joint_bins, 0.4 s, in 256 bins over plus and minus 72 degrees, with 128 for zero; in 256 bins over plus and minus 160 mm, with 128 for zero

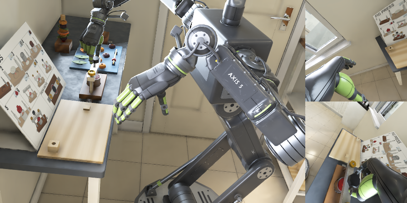R joints 124 69 -130 111 -65 46 150, 436 -260 142, -1 -1 -100, 53 85 -2, 23, tips 15 21 124, 15 72 125, 7 45 63, -10 42 56, -22 42 51. L joints 99 79 -60 117 87 -94 36, 407 357 325, 0 0 -100, -100 0 0, 96, tips 15 12 123, 21 -106 124, 4 -106 125, -13 -107 122, -28 -104 102. Torso joints 435. Base. Camera 613 987 806, -28 -78 -56, -96 26 13

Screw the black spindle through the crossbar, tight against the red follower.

107 112 148 99 162 166 49 82 126 114 130 127 141 130 128 128 130 128 127 129 128 127 129 128 128 128 128 128 128 128 255 128 128 128 128 128 128 128 128 128 128 128 128 128 128 128 128 128 128 128
